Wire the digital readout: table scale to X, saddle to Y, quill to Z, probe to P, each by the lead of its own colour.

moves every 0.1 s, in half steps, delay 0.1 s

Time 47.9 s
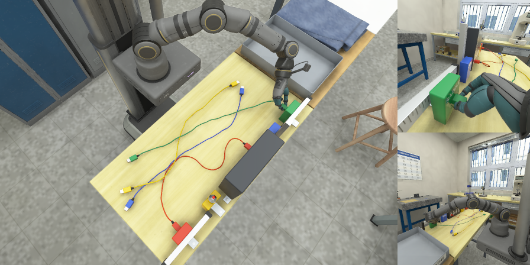C568 R590706363544579457430500429004t513528604i514552605m505538553e514643413

R496500499t501519493i503482493
R494500500t500501500i500499500
Rt500499500i500501500
R493498502t500499500i499502500
R482488506t499499499i499502499
R463474513500500503500t499499499i500503499
R424460509502496507500t499492499i500508500m500499503
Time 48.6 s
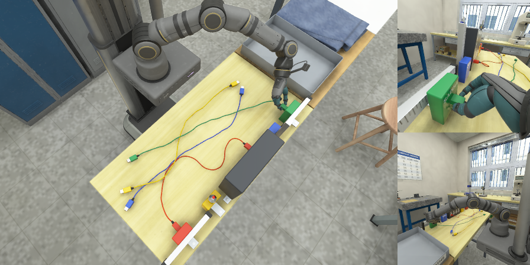C568 R588705364544579457430500429011t513523604i513554605m505538553e512640414

R388452503501490514500t500492499m500499506
R357456484502478528500t500494500m500498506
R340464470504468542500t500498500m500500505
R333472454507460553500t500501501m500500504
R330480444508458559500
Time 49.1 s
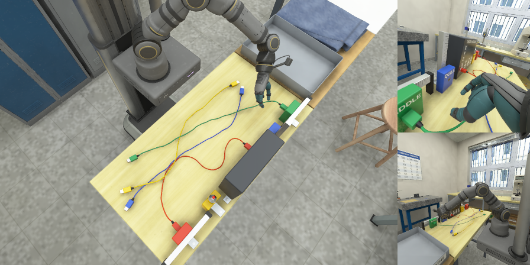C568 R566698362536585462440491421021t513516604i513562605m505536560e499622414

R331484437508456562500m500500502
R334490431507456560500
R337492426507454560500
R341494422507454560500
R347496418508454562500
